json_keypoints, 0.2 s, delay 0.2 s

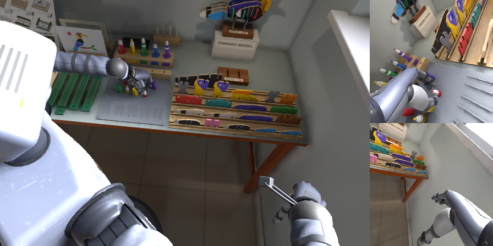R 437 -427 994, 0 0 -100, 100 0 0, 96, tips 15 -12 123, 21 106 124, 4 106 125, -13 107 122, -28 104 102. L 509 269 825, 0 0 -100, -100 -8 0, 22, tips 15 -28 124, 23 -65 125, 6 -65 125, -10 -40 66, -21 -39 59. Base. Camera 79 -320 1649, 44 34 -83, 69 -72 6
{"right": {"points": [436.6, -427.0, 1114.4, 378.5, -426.9, 994.5, 494.5, -426.8, 994.4], "thumb": [14.9, -12.0, 123.1], "index": [21.1, 105.6, 124.2], "middle": [3.9, 106.3, 125.3], "ring": [-12.6, 106.7, 121.6], "little": [-28.2, 104.3, 102.2]}, "left": {"points": [509.0, 269.4, 945.1, 488.0, 267.4, 825.1, 529.7, 270.8, 825.1], "thumb": [14.9, -28.3, 124.0], "index": [23.3, -65.3, 125.2], "middle": [6.4, -65.0, 125.0], "ring": [-9.7, -39.9, 66.0], "little": [-21.0, -39.1, 59.3]}, "base": [0.0, 0.0, 0.000]}

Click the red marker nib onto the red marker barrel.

{"right": {"points": [436.5, -427.1, 1114.3, 378.5, -427.1, 994.3, 494.5, -427.0, 994.3]}, "left": {"points": [509.3, 268.9, 931.8, 493.8, 268.0, 811.9, 524.0, 270.3, 811.8], "thumb": [15.0, -33.4, 124.0], "index": [23.3, -57.5, 125.3], "middle": [6.4, -57.2, 125.1], "ring": [-9.8, -40.0, 65.9], "little": [-21.6, -39.1, 59.3]}}
